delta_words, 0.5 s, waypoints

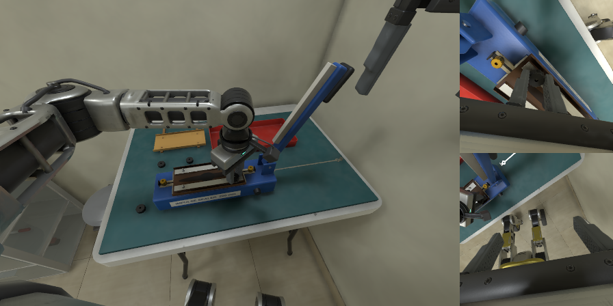R 232 99 205, 0 100 0, 99 0 -16, 110. L 12 386 278, 0 100 0, -70 0 -71, 23. Base. Head 9 47. Camera 496, 0 73 68, 100 0 0

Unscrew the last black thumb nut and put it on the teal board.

R away 1 L down 1 ccw 66 close 23 B500500500 E499499
